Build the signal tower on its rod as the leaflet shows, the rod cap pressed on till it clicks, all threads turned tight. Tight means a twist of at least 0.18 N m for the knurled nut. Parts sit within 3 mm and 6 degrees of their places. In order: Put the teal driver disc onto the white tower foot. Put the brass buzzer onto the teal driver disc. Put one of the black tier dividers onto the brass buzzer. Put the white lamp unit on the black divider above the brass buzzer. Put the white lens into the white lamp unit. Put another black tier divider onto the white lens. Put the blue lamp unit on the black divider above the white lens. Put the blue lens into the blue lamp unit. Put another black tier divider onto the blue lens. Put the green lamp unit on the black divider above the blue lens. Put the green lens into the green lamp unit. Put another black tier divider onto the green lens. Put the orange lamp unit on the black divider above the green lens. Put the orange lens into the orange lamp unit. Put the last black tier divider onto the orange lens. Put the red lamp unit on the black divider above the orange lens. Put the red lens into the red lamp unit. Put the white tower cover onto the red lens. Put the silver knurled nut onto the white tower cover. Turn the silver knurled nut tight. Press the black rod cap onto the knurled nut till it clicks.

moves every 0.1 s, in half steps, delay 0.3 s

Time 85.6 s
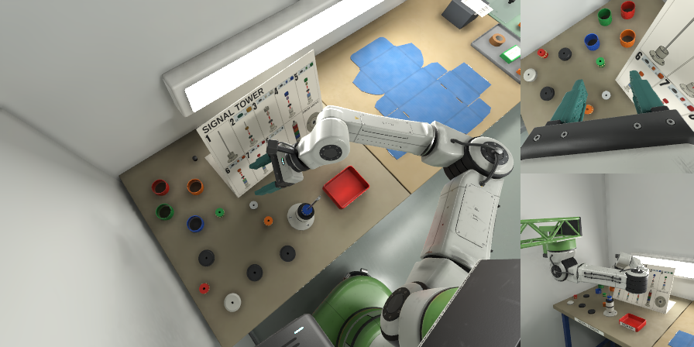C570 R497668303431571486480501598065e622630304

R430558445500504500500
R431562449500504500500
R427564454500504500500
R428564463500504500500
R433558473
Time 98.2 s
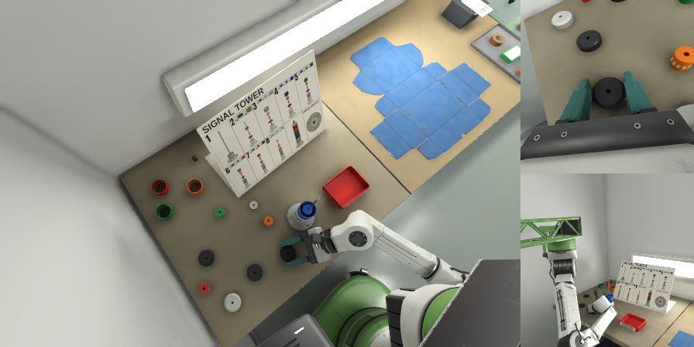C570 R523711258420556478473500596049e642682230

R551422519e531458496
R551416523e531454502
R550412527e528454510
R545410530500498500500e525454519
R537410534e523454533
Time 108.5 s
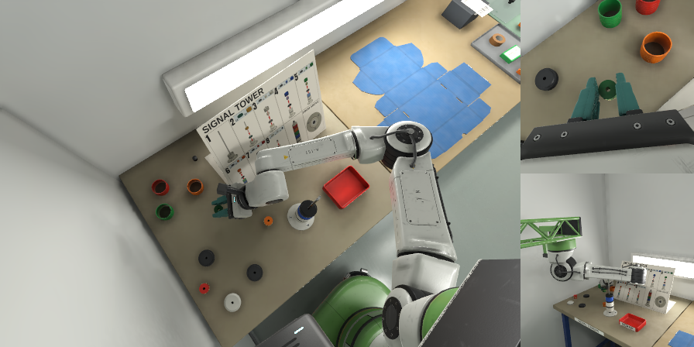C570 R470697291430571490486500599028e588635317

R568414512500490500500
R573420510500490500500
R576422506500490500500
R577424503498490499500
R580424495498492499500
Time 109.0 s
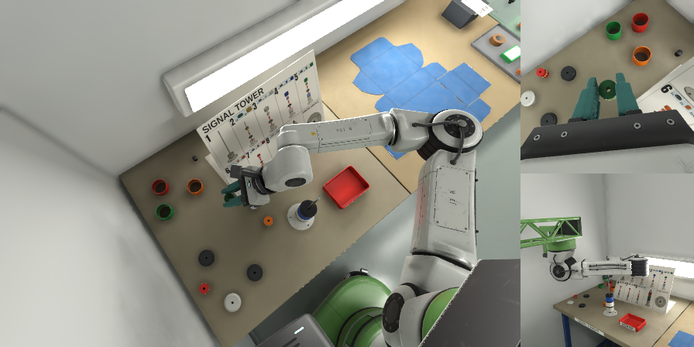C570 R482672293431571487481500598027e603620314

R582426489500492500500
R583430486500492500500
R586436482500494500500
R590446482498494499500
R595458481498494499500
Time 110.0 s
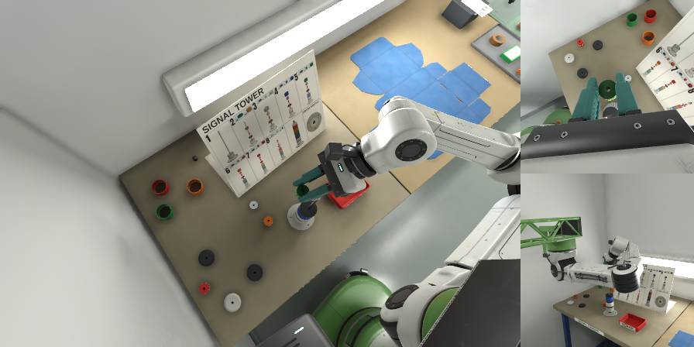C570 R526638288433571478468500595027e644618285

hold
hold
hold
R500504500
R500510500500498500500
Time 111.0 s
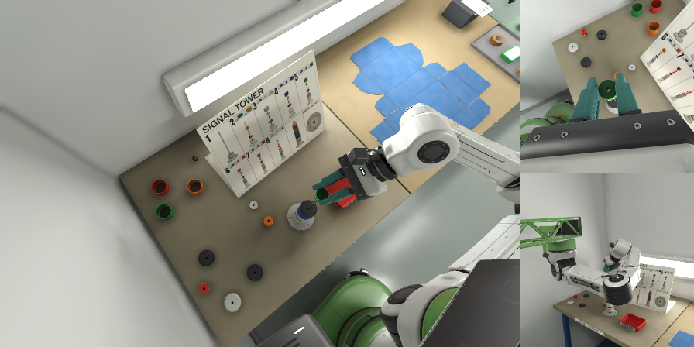C570 R536642288434571476466500594027e650624277

R500556500
R500572500
R500584500
R501584498
R502576501
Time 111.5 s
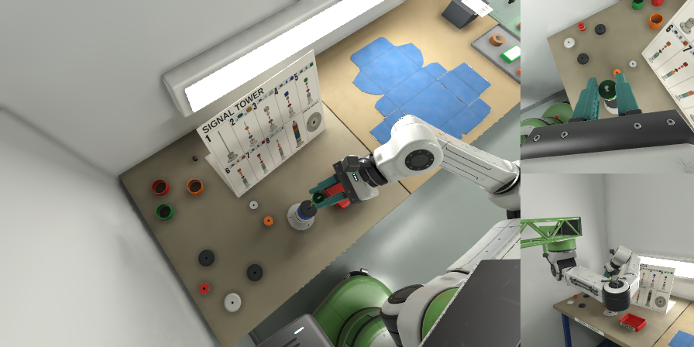C570 R536653288434571476466500594027e650630275

R502560501e500526487
R500544500e501520490
R500530500e500514494
R500520500500502500515
hold
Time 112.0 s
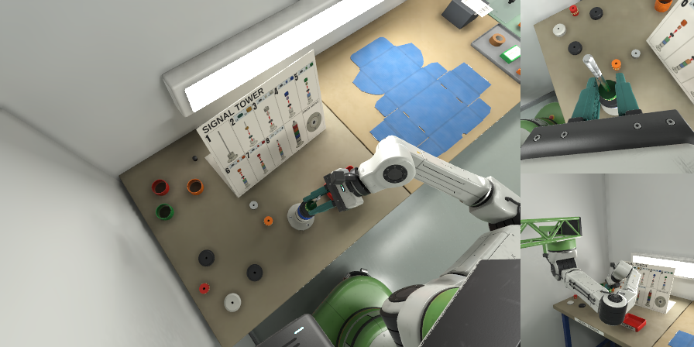C570 R536672288434571476466500594027e650643271

hold
hold
hold
hold
hold
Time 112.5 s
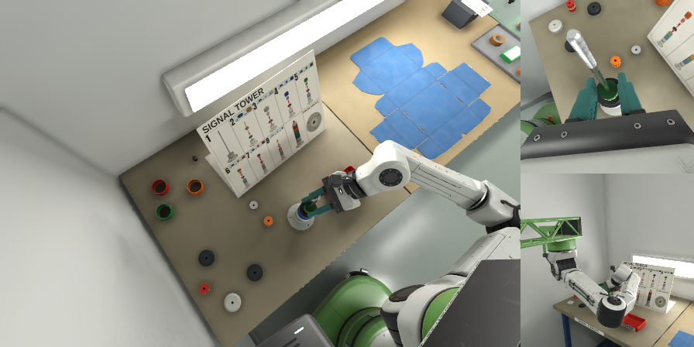C570 R536676288433571477467500594037e650645269

hold
R513490504
R528476511
R544456521
R549436529
R534420537
R508412540
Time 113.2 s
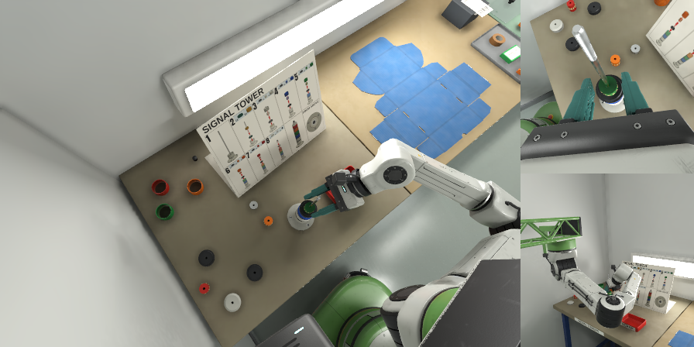C570 R539673289433571477467500594042e652644268

R470414539
R440422535
R416436529
R406448521500500500523
R398460516e430448584
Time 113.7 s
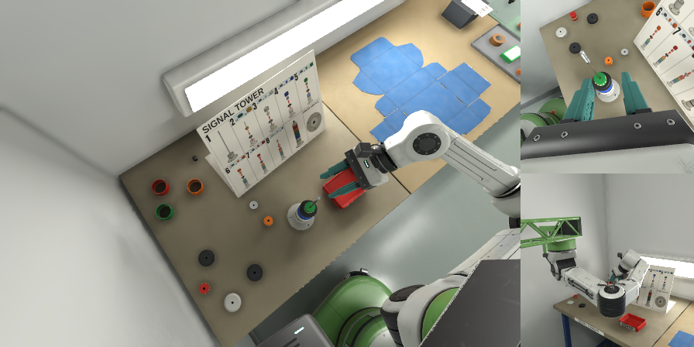C570 R543653298434571477467500594042e652632272

R395472511e421452577
R393492504500504500500e425460568
R391512497499510502500
R396530490501516503500
R403548488502518501500
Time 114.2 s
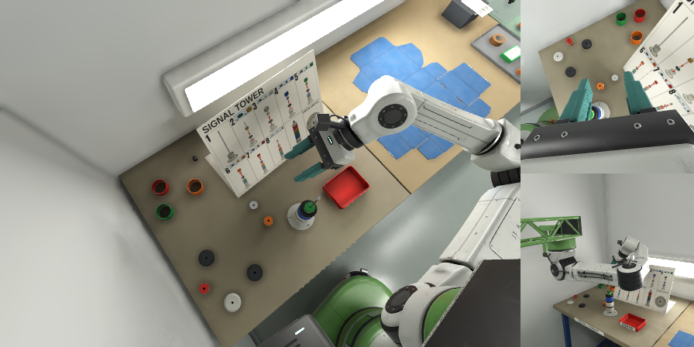C570 R518640304434571476466500594054e634617295

R408558486500518500500
R410562485499518502500
R413566483501516503500
R415568484502516501500
R415568484500514500500
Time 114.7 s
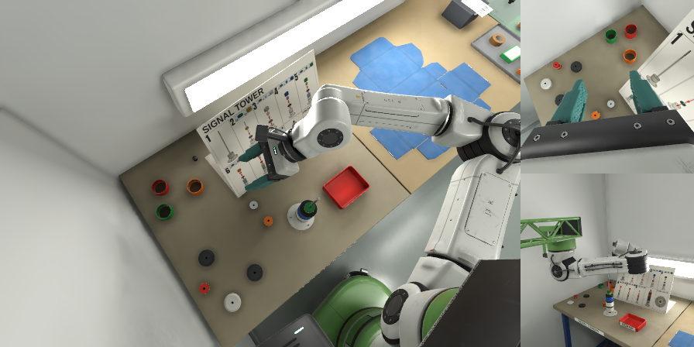C570 R491649302432571484478501598065e614610308

R415568484500514500500
R417570485500512500500
R417570485500512500500
R416572487500512500500
R417572485502512501500
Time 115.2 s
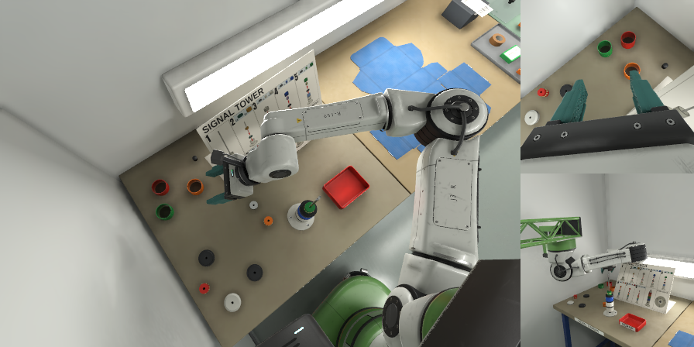C570 R468666297430571493491501600065e588605316

R418574485503512499500
R420572486501512498500
R429568487500510500500
R441558489500508500500
R458544492
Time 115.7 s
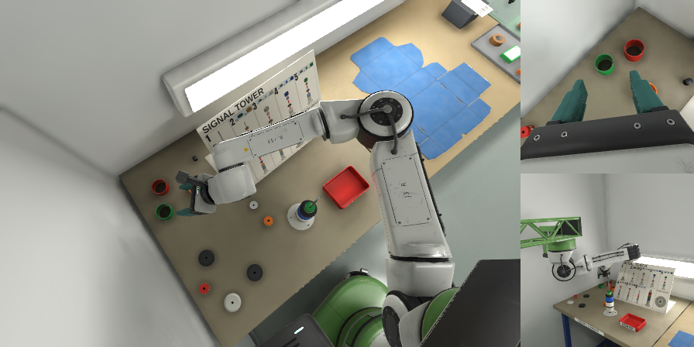C570 R445684293429571500501500600065e560613318

R474528496502504501500
R488514498
hold
hold
hold
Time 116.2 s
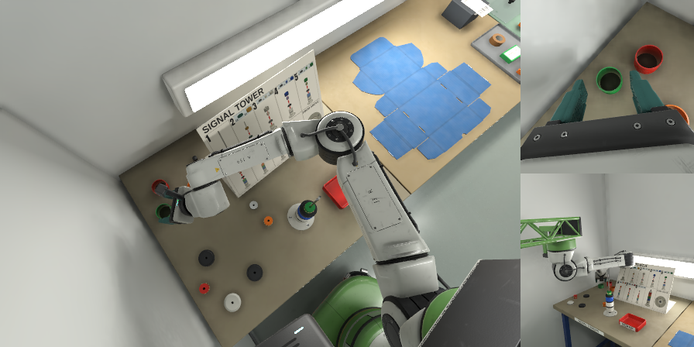C570 R431698290430571505507500600065e544626315

R494516500
R485532501
R478542503
R475542504
R480536502
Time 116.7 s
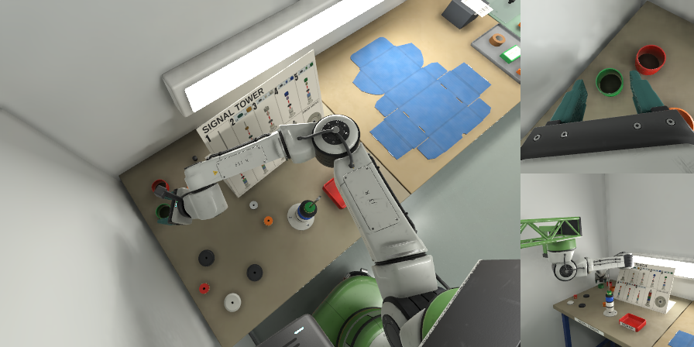C570 R429700290429571505507500600065e543628315

R487524500
hold
R498502499
hold
R500500500500500500482
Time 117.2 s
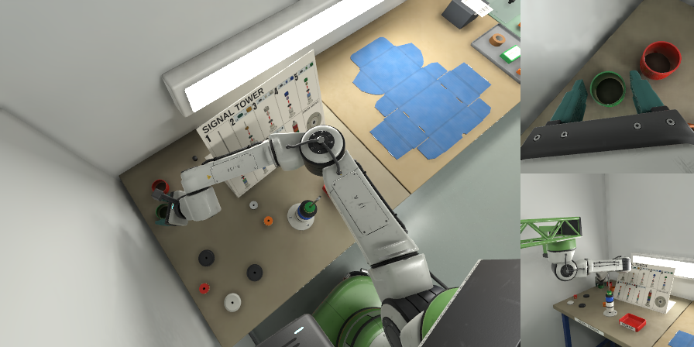C570 R424709291430571505507500600065e538635312

hold
hold
hold
hold
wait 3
R511486499500498500496
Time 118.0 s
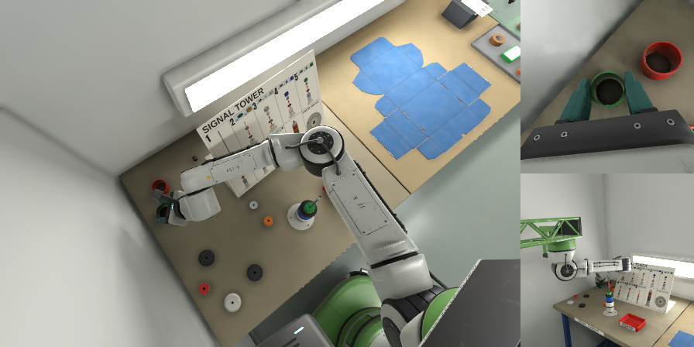C570 R424709291429571505507500600049e538635312

R524470498500496500500e520470511
R545448498500492500500
R561434495500486500500
R575426496498482499500
R582424496498480499500
R585426497500478500500
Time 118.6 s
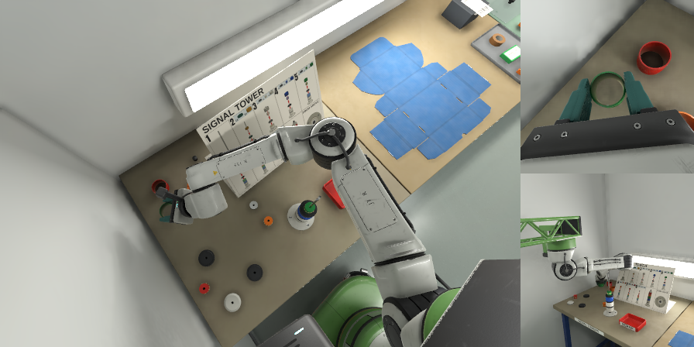C570 R431702290429571502503500600049e543629314

R586426495500476500500
R588428496498474499500
R590430494498474499500
R591432493500472500500
R594434491500470500500
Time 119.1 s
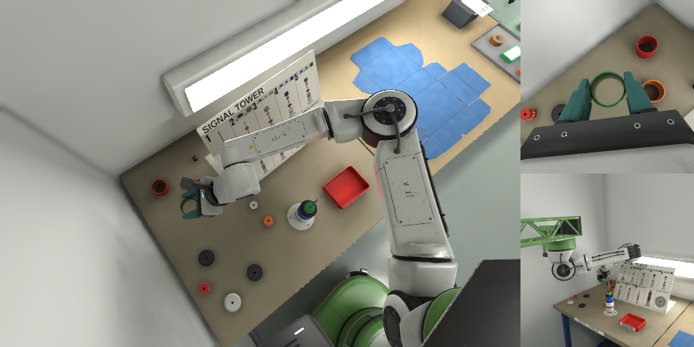C570 R453682289430571489484500599049e564611318

R596438490498470499500
R596440490497470501500
R599440489499470502500
R601440489500468500500
R601442488498468499500
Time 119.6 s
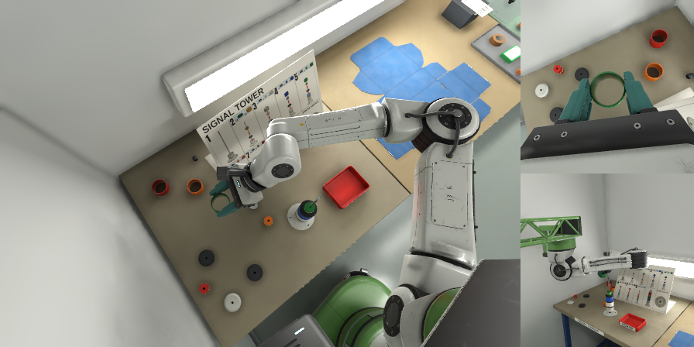C570 R477665287436571472460500592049e594613316

R601444489498470499500
R601444489500472500500
R602444490500474500500
R604446493498474499500
R604452497498472499500
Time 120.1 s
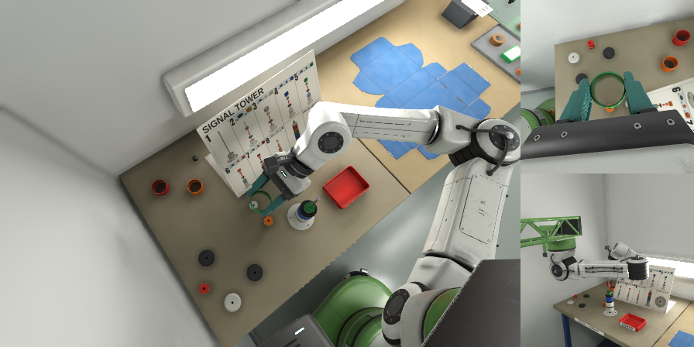C570 R504650285445571456438500578049e617618308

R595466505498472499500
R585480512498476499500
R560496516498484499500
R537508517500490500500
R516508510
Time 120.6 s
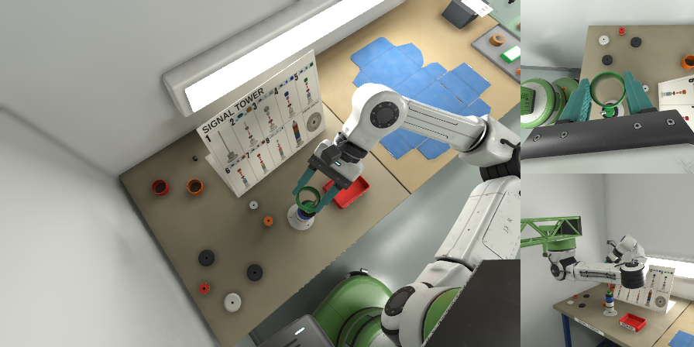C570 R530639284456571444421500562049e632619297

hold
hold
R500510500
R500522500500498500500
R500538500
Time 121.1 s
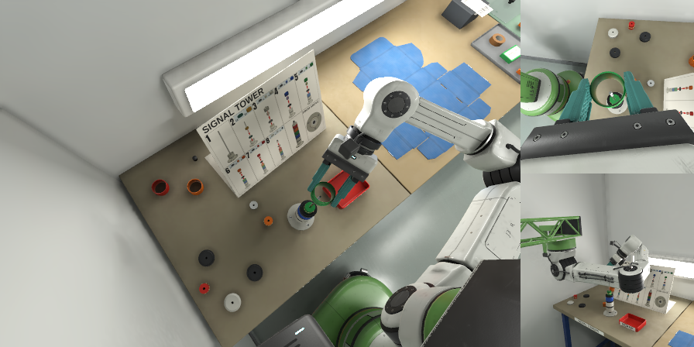C570 R537639287460571442418500557049e635621294

R500550500e504524495
R500568500e504530493
R500582500
R500588500
R500584500
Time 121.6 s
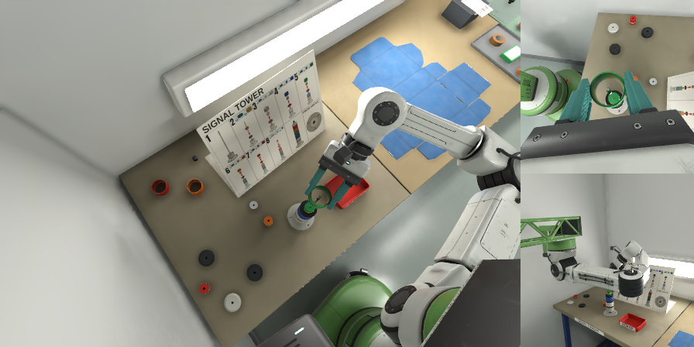C570 R537649287460570441417500556049e635626294

R502572501
R502560501
R500542500
R500528500
R500518500
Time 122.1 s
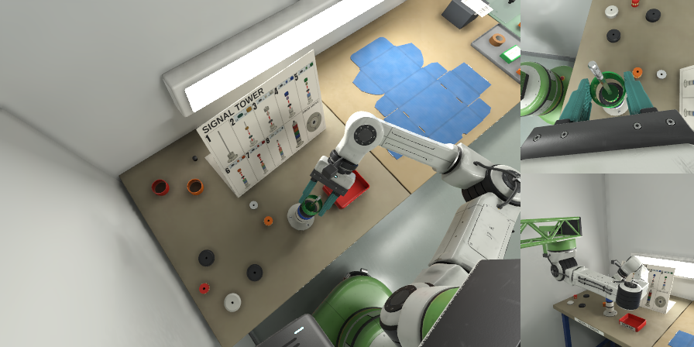C570 R537670287460570441417500556049e636639291

R500512500
hold
hold
hold
R500500500500500500515
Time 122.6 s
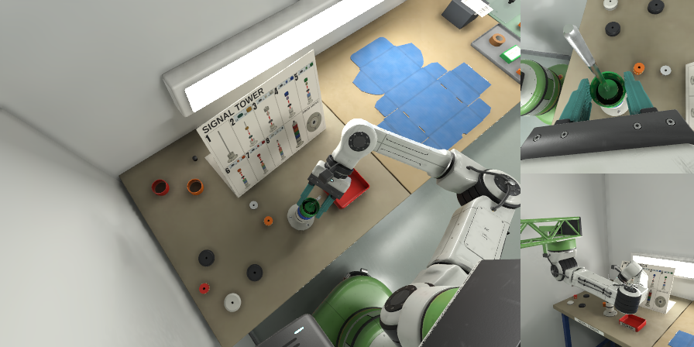C570 R537676287460571441417500556049e636643290

hold
hold
hold
hold
hold
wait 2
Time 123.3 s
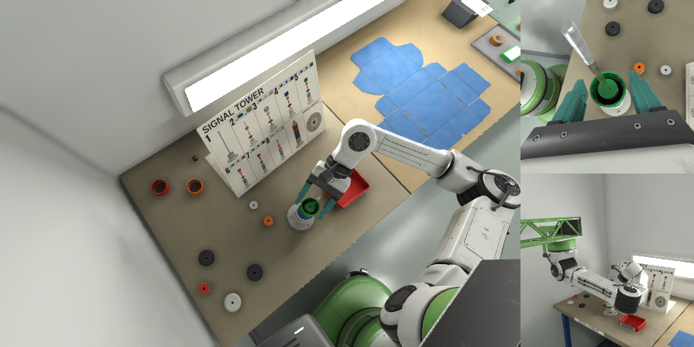C570 R537677287460571441417500556064e636643289

R504486506
R510468514500498500500
R515440520500494500500
R513418517500490500500
R503406499500486500500e490436524
R487406477500484500500
R470416450500480500500
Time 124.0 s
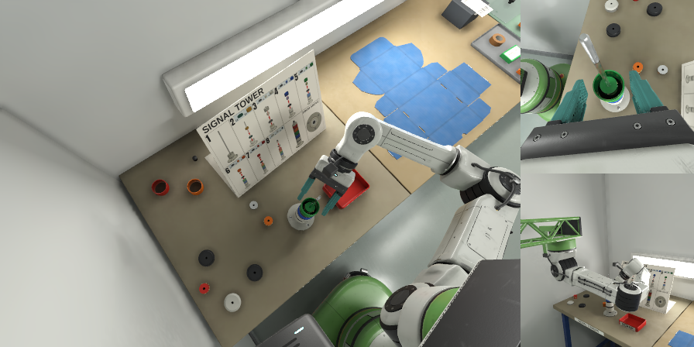C570 R539670289462571440416500554064e636639291

R457432433500480500500
R451450420498478499500
R446464415498476499500
R445482412500472500500e417478552
R446498410499470502500e409482550
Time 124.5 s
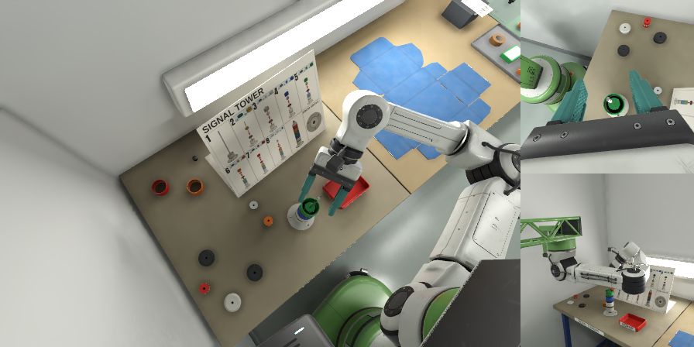C570 R534648281471571436409500541064e629625299

R446522416497468501500
R447544425498468499500
R450566435500470500500
R455576447499474502500
R459586459499478502500e413542513
